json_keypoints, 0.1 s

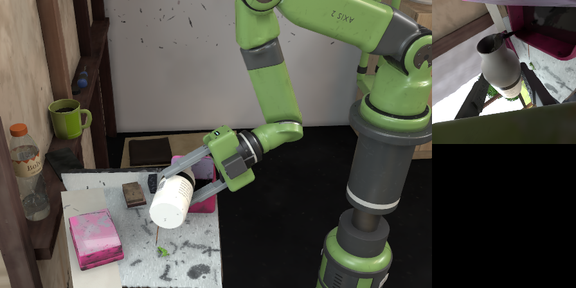R 429 129 88, 87 33 -37, -42 8 -91, 60. Camera 399 790 608, -5 -84 -54, -100 4 3
{"arm": {"points": [324.7, 89.1, 132.5, 445.7, 125.2, 124.5, 412.3, 131.9, 51.9]}}

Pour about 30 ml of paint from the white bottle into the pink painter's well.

{"arm": {"points": [324.6, 89.0, 132.3, 444.9, 125.3, 123.0, 413.0, 131.8, 53.4]}}
